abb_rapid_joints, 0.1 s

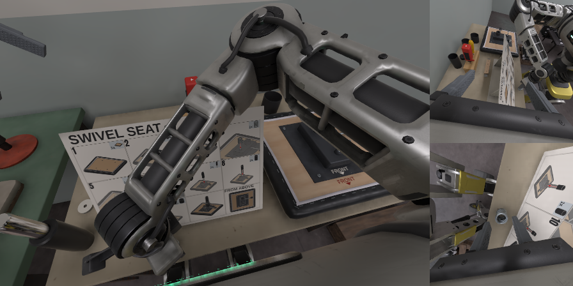R joints 93 -14 -115 115 -99 65 10, 186 79 812, 1 0 -100, 87 50 0, 46. L joints 131 69 -120 99 -24 76 -71, 399 215 1129, -6 -81 -58, -100 7 0, 110. Torso joints 385. Base. Head -12 52. Camera 113 -15 1250, 60 -13 -79, -21 -98 0
T_ROB_R: MoveAbsJ [93.0,-13.7,-115.5,114.6,-98.9,65.2,9.5], vmax, fine, tool0;
T_ROB_R: g_MoveTo 45.8;
T_ROB_L: MoveAbsJ [131.2,69.4,-120.1,98.7,-24.3,76.3,-70.8], vmax, fine, tool0;
T_ROB_L: g_MoveTo 110.0;
Set_torso [384.9];
Set_base [0.0,0.0,0.0];
Set_head [-12.0,52.4];

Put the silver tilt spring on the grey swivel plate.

T_ROB_R: MoveAbsJ [88.9,-13.3,-117.9,112.5,-102.2,64.9,8.2], vmax, fine, tool0;
T_ROB_L: MoveAbsJ [131.1,69.3,-119.7,98.6,-24.3,76.5,-70.6], vmax, fine, tool0;
Set_torso [383.4];
